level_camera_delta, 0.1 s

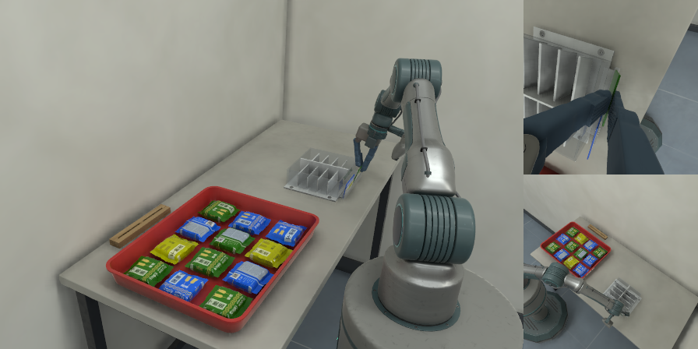R 367 707 1426, -21 97 10, 86 23 -46, 2. Base. Camera 770, 1 46 89, 100 -2 0

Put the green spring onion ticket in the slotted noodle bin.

R500504499500500500498 B500500500
